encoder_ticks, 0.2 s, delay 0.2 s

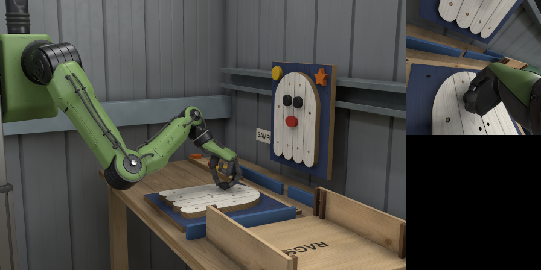R joints 10 32 108 -98 58, 485 -404 62, 1 -2 -100, 53 -85 2, 27, tips 17 26 124, 24 67 125, 6 68 125, -10 43 56. Torso joints 739. Base. Camera -589 -1372 486, 70 69 -19, 70 -71 0
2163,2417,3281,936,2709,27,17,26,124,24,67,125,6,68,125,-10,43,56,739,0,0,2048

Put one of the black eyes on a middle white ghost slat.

2157,2417,3278,948,2706,12,18,44,119,23,58,123,6,60,122,-10,43,56,739,0,0,2048
